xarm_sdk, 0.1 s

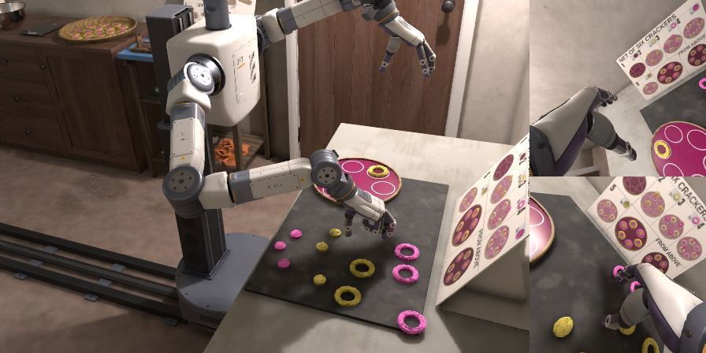R 589 -344 64, 0 0 -100, 95 30 0, 71, tips 15 3 125, 24 90 125, 6 90 125, -10 41 66, -22 39 60. L 599 -15 356, 0 0 -100, -100 0 0, 96, tips 15 12 123, 21 -106 124, 4 -106 125, -13 -107 122, -28 -104 102. Base. Camera 781 -1353 894, -35 76 -54, 92 38 -6
right.set_servo_cartesian([588.6, -344.4, 63.7, -179.8, 0.1, 107.6])
right.set_gripper_position(629)
right.move_thumb(15.3, 3.5, 124.6)
right.move_index(24.1, 89.5, 125.4)
right.move_middle(6.1, 89.6, 125.3)
right.move_ring(-9.9, 40.5, 65.6)
right.move_little(-21.7, 38.7, 59.6)
left.set_servo_cartesian([599.2, -15.4, 355.8, -180.0, -0.1, -89.9])
left.set_gripper_position(850)
left.move_thumb(15.0, 12.0, 123.1)
left.move_index(21.1, -105.6, 124.2)
left.move_middle(4.0, -106.2, 125.3)
left.move_ring(-12.6, -106.9, 121.5)
left.move_little(-28.2, -104.4, 102.2)
base.move(0.0, 0.0, 0.0)

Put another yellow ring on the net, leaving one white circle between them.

right.set_servo_cartesian([594.4, -392.3, 54.7, -179.8, 0.1, 112.1])
right.set_gripper_position(631)
right.move_thumb(15.3, 3.4, 124.6)
right.move_index(24.1, 89.7, 125.3)
right.move_middle(6.1, 89.7, 125.3)
right.move_ring(-9.9, 40.5, 64.8)
right.move_little(-21.5, 38.6, 59.6)
left.set_servo_cartesian([599.3, -15.4, 355.8, -180.0, 0.0, -89.9])
base.move(-0.2, 0.0, 0.0)
